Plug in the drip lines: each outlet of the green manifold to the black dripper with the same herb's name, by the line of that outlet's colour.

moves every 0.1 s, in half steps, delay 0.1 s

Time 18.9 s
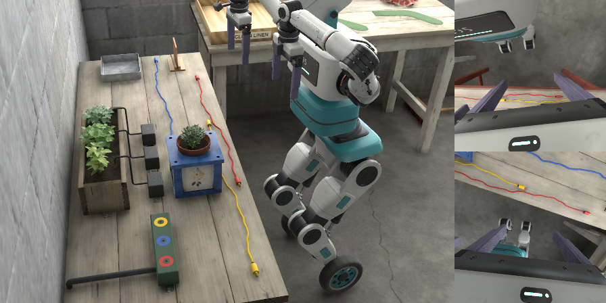C536 R512717693500600500465500594128e521663766 L550718634500600500535500407128e592664573

hold
B505500496
B516500486
B531499473
L494502499 B544498462
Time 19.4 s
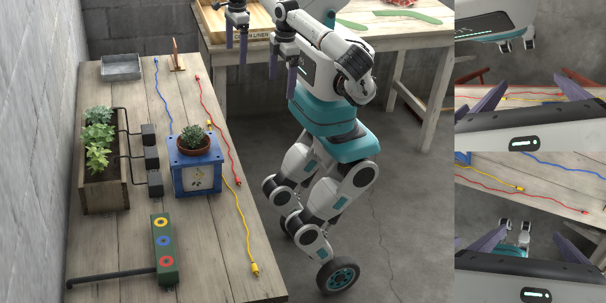C536 R509717694500600500467500595128e520663767 L545718634500600500533500406128e587664572

B553498455
B556498452
R499500502 B554498454
B548498460
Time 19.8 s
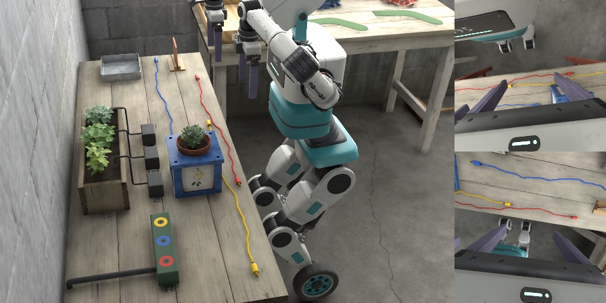C536 R488717700500600500481500598128e510663771 L515719636500600500519500402128e551664569

B536499469
B522499480
R505498498
hold
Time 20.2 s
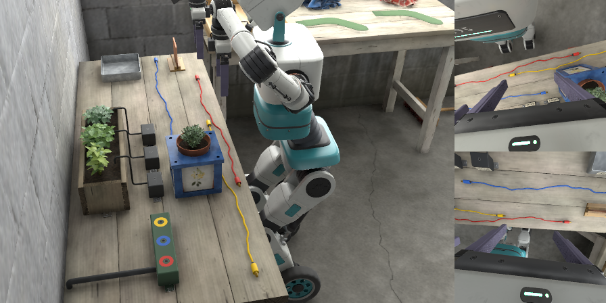C536 R475718706501600500489500599128e503664775 L498719640501600500511500401128e524664570

hold
hold
hold
L500500500
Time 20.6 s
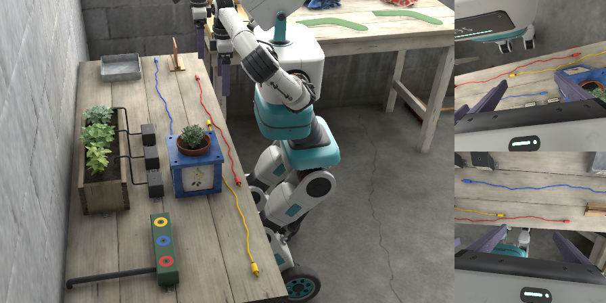C536 R477717706500600500489500599128e503664775 L499718640500600500511500401128e524664570

hold
hold
L486512496500498500460
L472526494499494502460
L456538492497482503460
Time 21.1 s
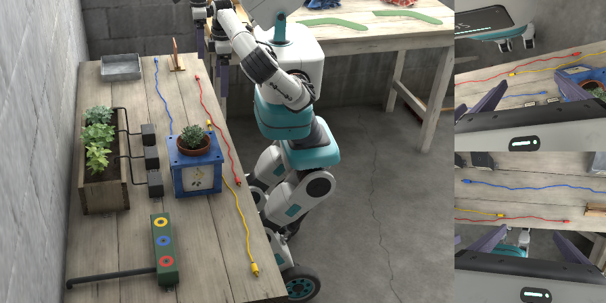C536 R476717706500600500489500599128e503664775 L497720639500600500513500401128e523664570

L446544490491468505500
L441544490488454508460e484490528
L439542491486446512460e485484535
L441538490486444512460e481484538
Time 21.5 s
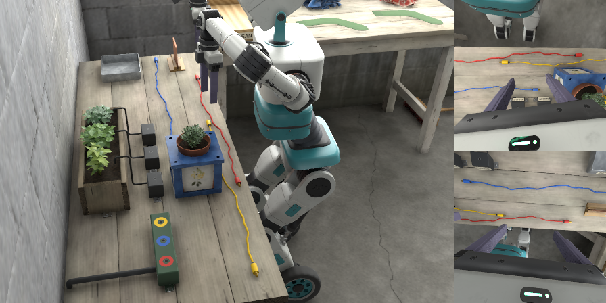C536 R476717706500600500489500599128e503664775 L486729637498600494535495406084e519665573

L446538490486444512472
L450538489486444512500
L452536490486444512500
L455534489486444512500
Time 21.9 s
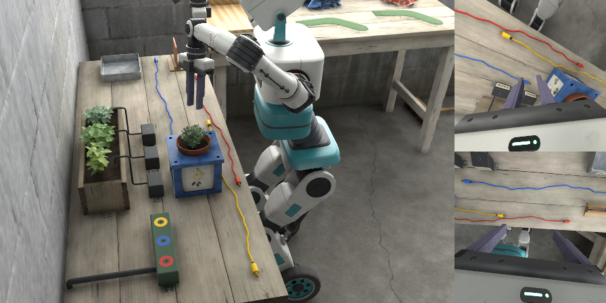C536 R476717706500600500489500599128e503664775 L473738635495598479575490435035e514662582

L455536489486444512500e474496554
L455540487486444513500
L458542486486444513500
L459546484486444512500
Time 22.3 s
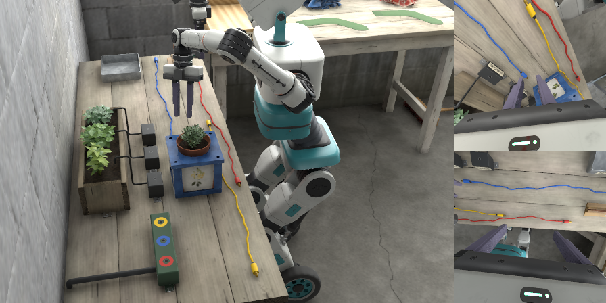C536 R476717706500600500489500599128e503664775 L463747632499594467596492474035e507662594

L460552481487446510500
L468554479490456509500e462540523
L474552480492466508500e465544506
L484544482496480505500e473540493
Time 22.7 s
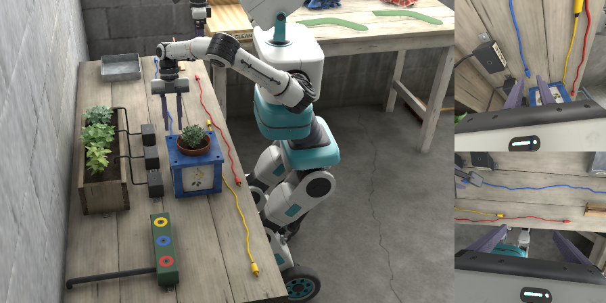C536 R476717706500600500489500599128e503664775 L455758628507591460599498512035e499669603

L492532488e483532484
L498514495499500502500e492518488
hold
L500500500
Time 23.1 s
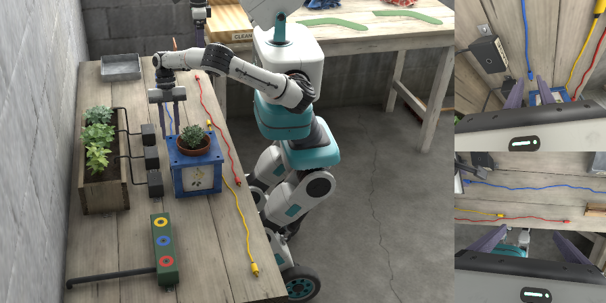C536 R476717706500600500489500599128e503664775 L453764626508591458598500518035e494676601

hold
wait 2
L502508496
L501518492
L501528487500498500500
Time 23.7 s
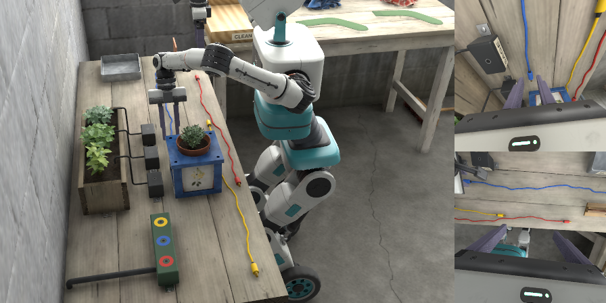C536 R476717706500600500489500599128e503664775 L454765625508591458598500518035e494676600

L502532486
L502532486
L501528487e494518484
L502520490e495520482
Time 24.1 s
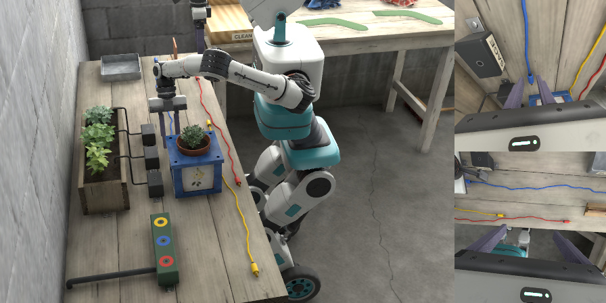C536 R476717706500600500489500599128e503664775 L454772622508591458598500519035e493679598

L502512494e496516485
L501506498
hold
hold
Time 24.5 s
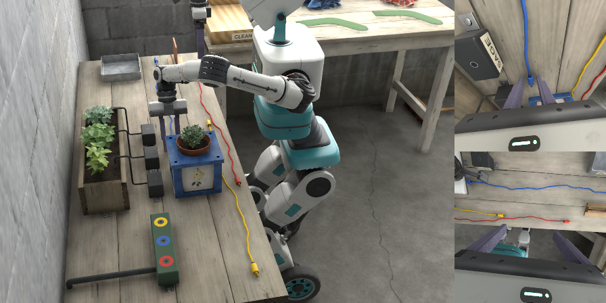C536 R476717706500600500489500599128e503663775 L454774621508591458598500519035e492683596

L500500500500500500465
hold
hold
hold
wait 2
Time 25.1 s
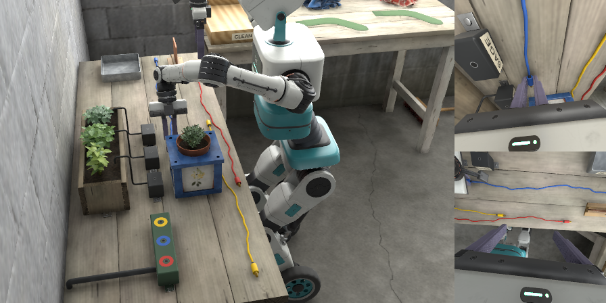C536 R476717706500600500489500599128e503663775 L454774621508591458598500519015e492683596

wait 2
L500480500
L498458499
L493434497502500501500
L483416493504500500500
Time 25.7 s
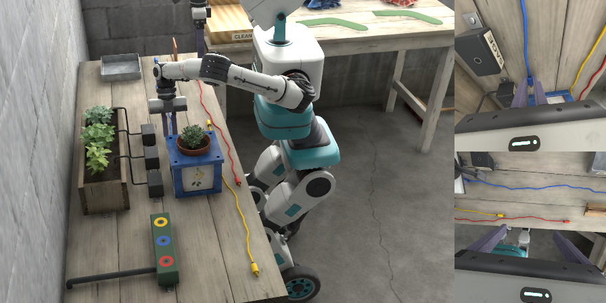C536 R476717706500600500489500599128e503663775 L454770621508591458598500519015e493681595

L470402483508498501500
L456400470514498504500
L450410450517496507500
L450426428518494510500
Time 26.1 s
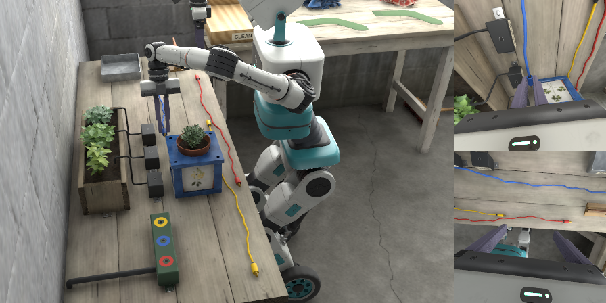C536 R476717706500600500489500599128e503663775 L447749617507593465598500520015e498675591

L463446410518492510500e535494445
L480460395514490513500
L498472388513488514500
L510482387513484516500
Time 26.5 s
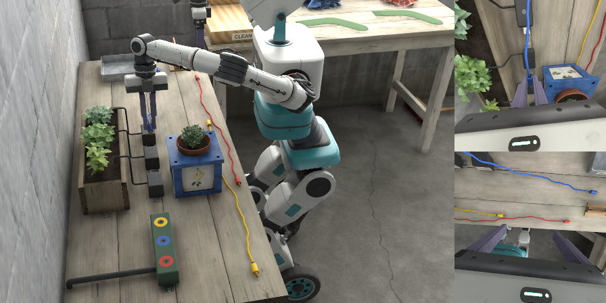C536 R476717706500600500489500599128e503664775 L440737601502597477597504525015e506674579

L514490386515480520500
L517494390516478522500
L519496395517474527500e587530424
L522498398519470528500e590536432
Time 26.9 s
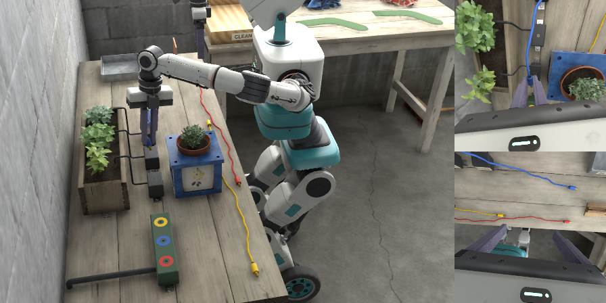C536 R476717706500600500489500599128e503664775 L442733573488599489590515541015e521678559

L520500404520470530500
L518504408521468531500
L518504412523466532500
L517506416524466534500
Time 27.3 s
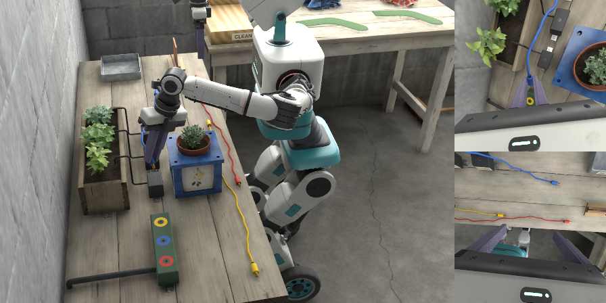C536 R476717706500600500489500599128e503664775 L447734551467594499573526563015e541689545

L518508418524464536500
L518510418524464534500
L517510420524464534500
L516514422524464536500
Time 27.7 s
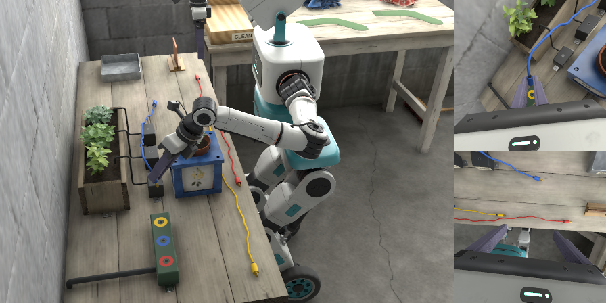C536 R476717706500600500489500599128e503664775 L451735533443582504545528585015e559707539

L517518427525464537500
L517522427526464535500
L514526428524464534500
L515532430522464534500
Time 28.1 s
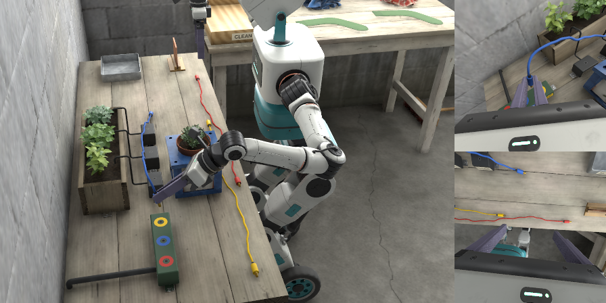C536 R476717706500600500489500599128e503664775 L454739516422562500513517598015e573725540

L514542443520470530500e540562524
L510548456516478524500e527554523
L505542474509486515500
L503532488504494506500
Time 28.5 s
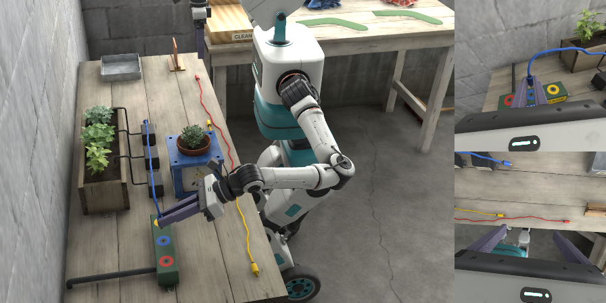C536 R476717706500600500489500599128e503663775 L457748503411544489489502599015e581737545

L501518498502498501500
L500508500
L500502500
hold
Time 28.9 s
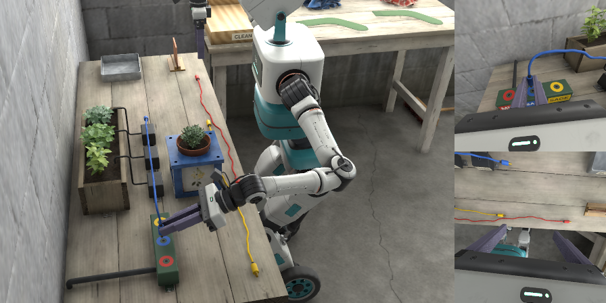C536 R476717706500600500489500599128e503663775 L457752501410542487486500599015e583739546

hold
hold
L502504501501500503500
L506510502
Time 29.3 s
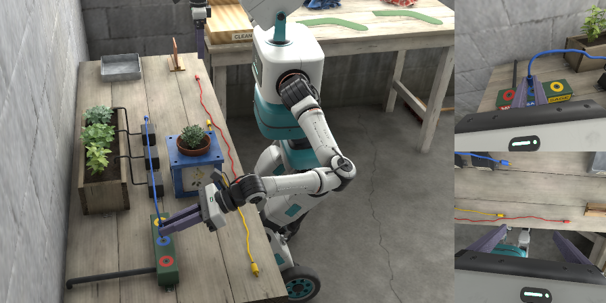C536 R476717706500600500489500599128e503663775 L457752501410542487486500599015e582739546

L506514502501500503500
L503514503499500502500
L499514502499500502500
L500516500
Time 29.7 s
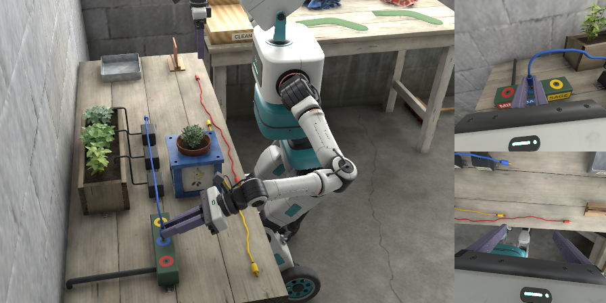C536 R476717706500600500489500599128e503663775 L458755502409540487486500599015e584741547

L501516498
L500518500e498512504
L500524500501500498500
L500530500501500494500
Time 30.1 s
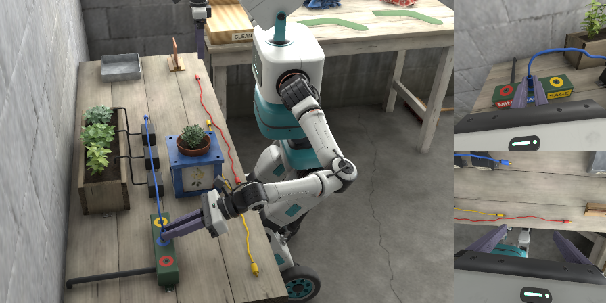C536 R476717706500600500489500599128e503663775 L458757502409539487486500599015e584743548

L500532500501500492500
L500540500502500490500
L501546498503500488500
L503544499
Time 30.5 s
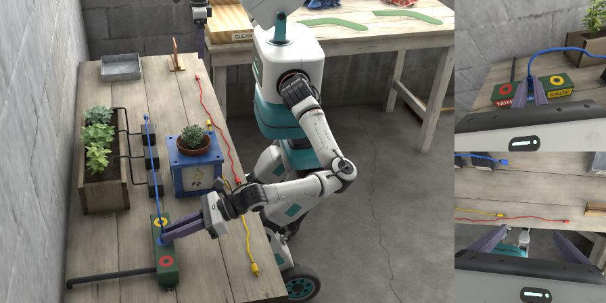C536 R477717706500600500489500599128e503663775 L458760502409540486485501599015e584743548

L503544499
hold
hold
hold
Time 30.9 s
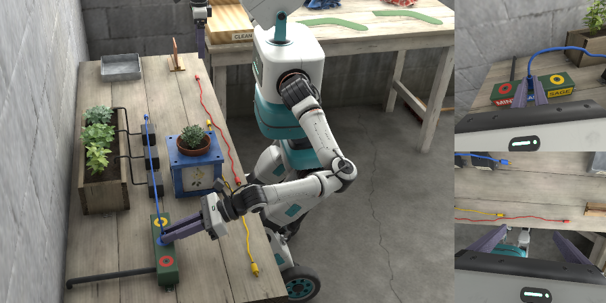C536 R477717706500600500489500599128e503663775 L458760502409539486485501599015e584743548

L502530501504502491500
L503516499502502494500
L502502501502500496500e500502500
L502492501501500498500
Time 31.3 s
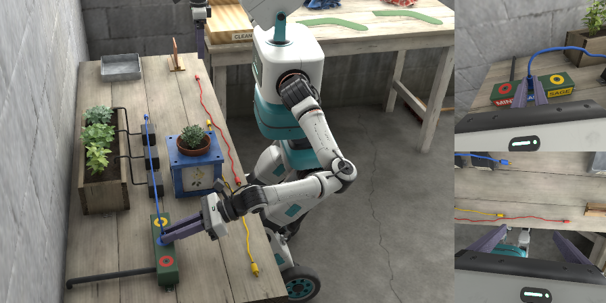C536 R476718706500600500489500599128e503664775 L458760502409539487486500599015e584743548

L502490501
hold
hold
L502494501499500502520
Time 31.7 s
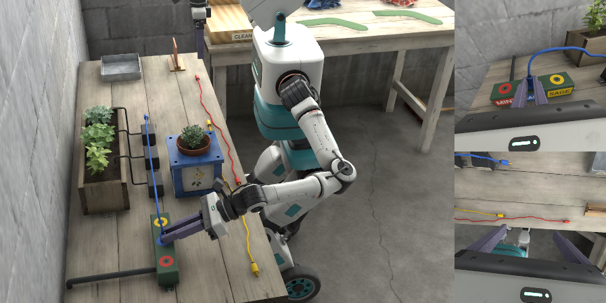C536 R476717706500600500489500599128e503664775 L458760502410541487486500599015e584743548

L502498501
hold
hold
L500500500
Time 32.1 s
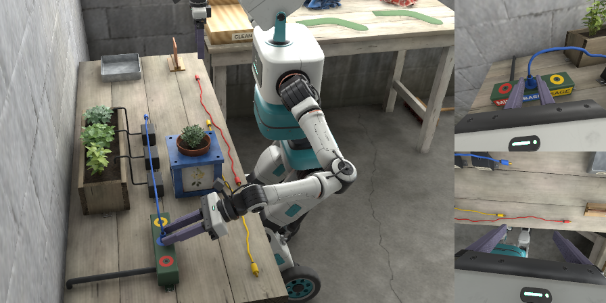C536 R476717706500600500489500599128e503664775 L458760502409540487486500599032e584743548

hold
hold
hold
L515492505501500498500
L532480512502498496500
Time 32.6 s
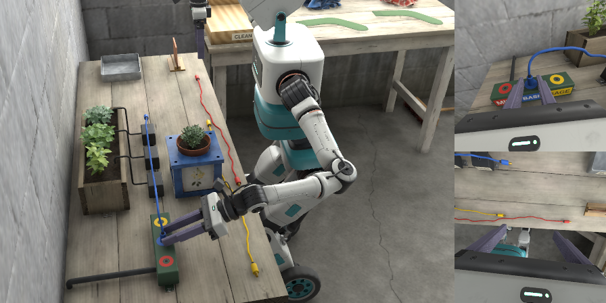C536 R476717706500600500489500599128e503664775 L458760502409540487486500599035e584743548

L542466529505492493500e535498515
L543454547509488489500e534492512
L531444564513482480500e514478497
L516440579516476474500
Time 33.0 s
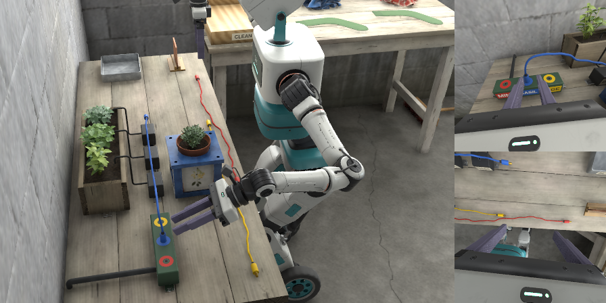C536 R476717706500600500489500599128e503663775 L465754507412544484482498598035e591743550

L499438587516474472500
L491442587519474471500
L485446590520474469500
L480448592520476469500
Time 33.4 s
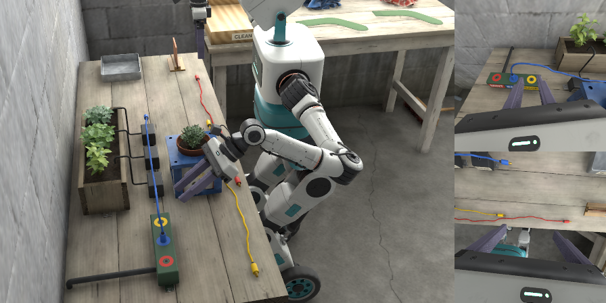C536 R476717706500600500489500599128e503664775 L468739526427564475461491592035e584730544

L477450593518478469500
L476452592518478469500
L473454593520478469500e381392514
L471456597521480468500e386392531
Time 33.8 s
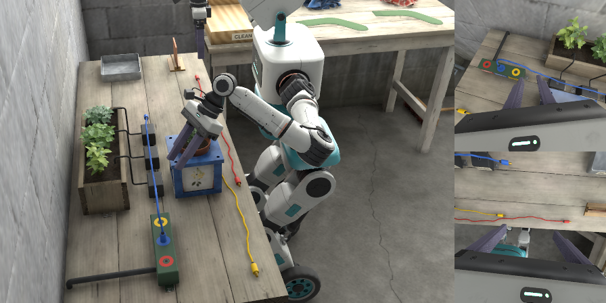C536 R476717706500600500489500599128e503663775 L463728546450582474443491582035e558708539

L472456599521484468500e391402546
L473460602521486468500e396416560
L474464604521490468500e408420571
L475470609521494468500e420418583
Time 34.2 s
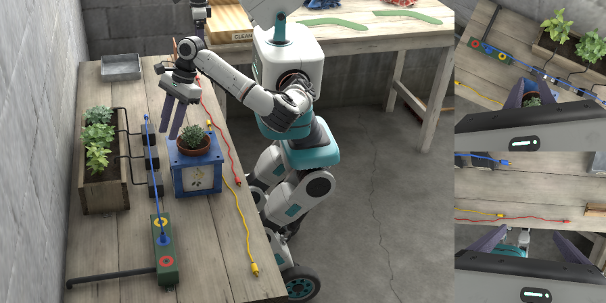C536 R476717706500600500489500599128e503663775 L457719568475595483430495571035e534687548

L473476613522494470500e429428589
L472484614521492472500e427452588
L472498616521490476500e428480580
L469510617521486481500
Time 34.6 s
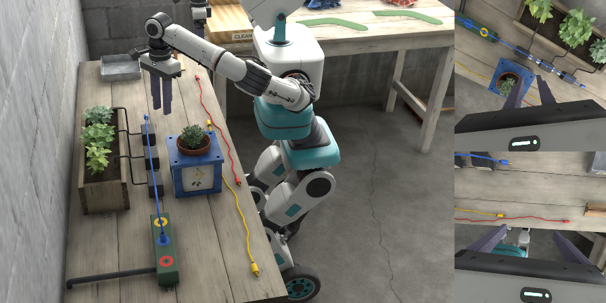C536 R476717706500600500489500599128e503663775 L452713593500600498426502567035e517672568

L469522613519478486500
L466530609514470493500
L464536604511462496500
L462540599507458499500
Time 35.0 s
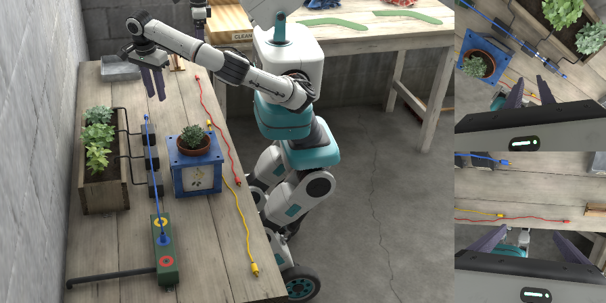C536 R476717706500600500489500599128e503664775 L445718618511599512416502554035e504673582

L460548592504456500500
L462552588504454502500
L462558584501452503500
L463564580499454502500
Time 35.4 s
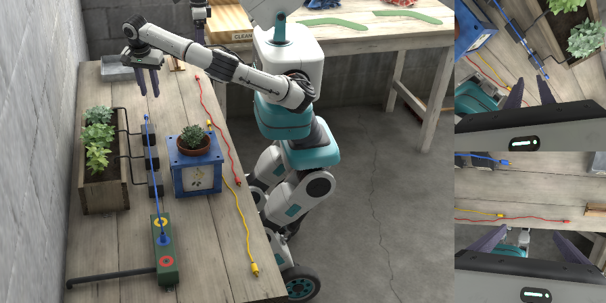C536 R476717706500600500489500599128e503664775 L436728639506598519403502523035e497676592

L466572574499458502500
L469578567498462504500
L475578552498470504500
L483572539499480502500
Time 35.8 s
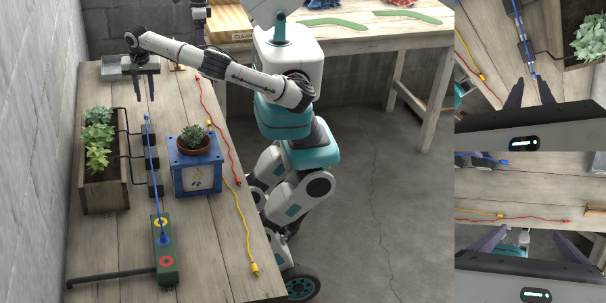C536 R476717706500600500489500599128e503664775 L430741654500598519400501494035e492681601

L490556522
L496536509502498501500
L498518504
hold
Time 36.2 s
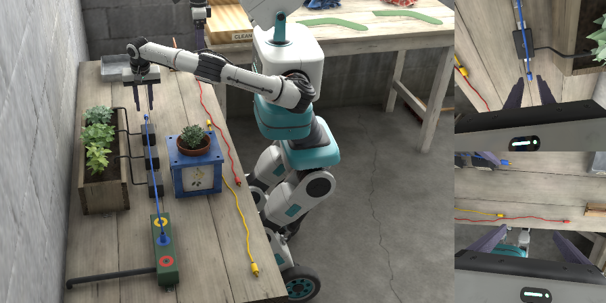C536 R476717706500600500489500599128e503664775 L426756662497598518402500481035e489685605

hold
hold
L501514503500498500500
L502528505
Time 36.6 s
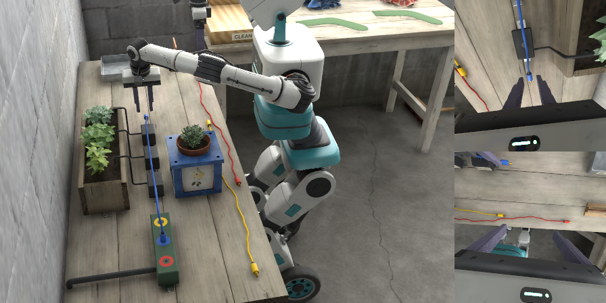C536 R476717706500600500489500599128e503664775 L426757662497598519402500481035e489686605

L504540506
L501542507499500502500
L499534506
L499522506
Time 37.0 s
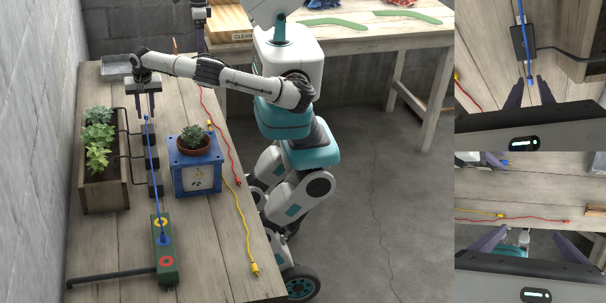C536 R476717706500600500489500599128e503664775 L427766663496598518402500481035e488688605

L499510502
hold
hold
L500500500500500500465
hold
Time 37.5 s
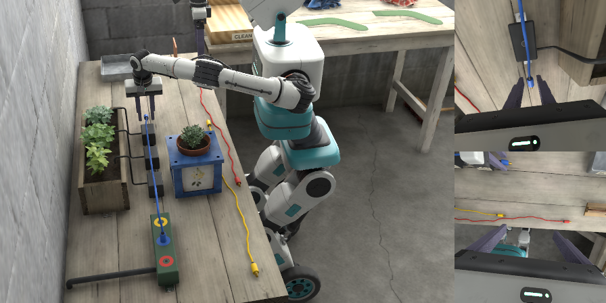C536 R476717706500600500489500599128e503664775 L427768664496598518402500481035e487690605

hold
hold
hold
hold
hold
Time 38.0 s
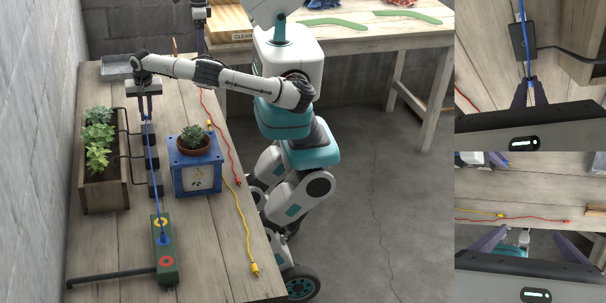C536 R476717706500600500489500599128e503664775 L427768664496598518402500481015e487690605

hold
L500480496
L502458490499504502500
L503434477495512502500
L507420464489522504500
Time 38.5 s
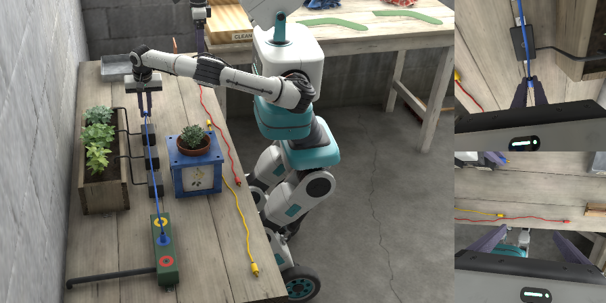C536 R476717706500600500489500599128e503664775 L427762662496598517401499483015e488688604

L507414449486534507500
L510420437483544510500
L512430431480550511500
L512438431478552510500
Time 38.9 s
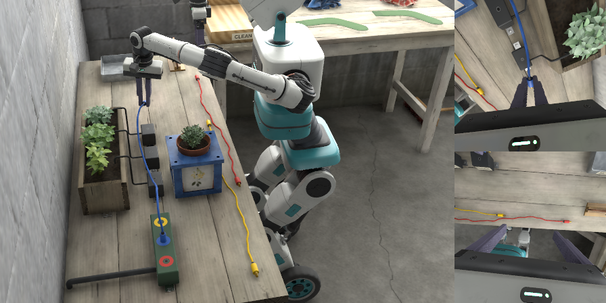C536 R476717706500600500489500599128e503664775 L429743650492599508401491512015e493679600

L510446430477552512500
L509450430477552512500
L510454430477554512500
L510456432477554512500
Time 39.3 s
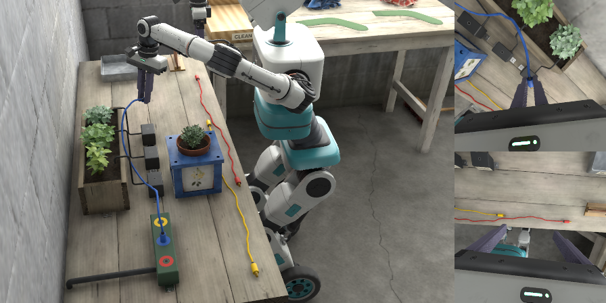C536 R476717706500600500489500599128e503664775 L431731635484599496415488552015e499672592

L508456431477552514500
L508456431478552515500e549482447
L509452434478554515500
L506448435479552517500
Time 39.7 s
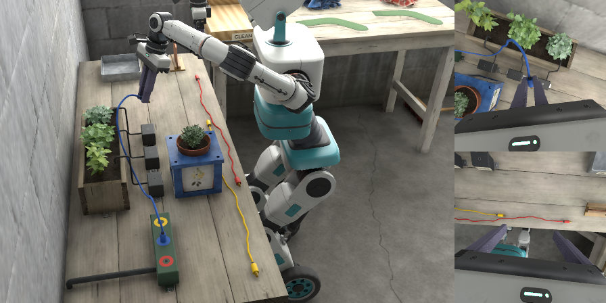C536 R476717706500600500489500599128e503664775 L433722620469595489445492583015e509668581

L504444436483550519500
L503444432487550520500
L505452424492550523500
L508466416499548523500
